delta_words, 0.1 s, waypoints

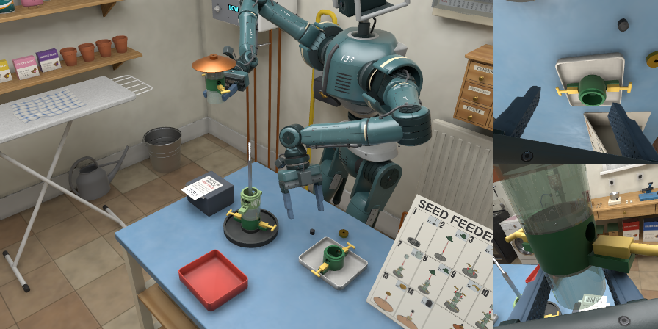R -107 552 1254, -47 18 -86, -88 0 48, 57. L 148 760 936, 16 89 -42, 94 -1 34, 80. Base. Camera 1788, -1 54 84, 100 2 0

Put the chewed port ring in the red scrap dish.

R near 1 tipaway 0 close 8 L left 11 up 10 away 10 tipnear 2 cw 14 B500500500
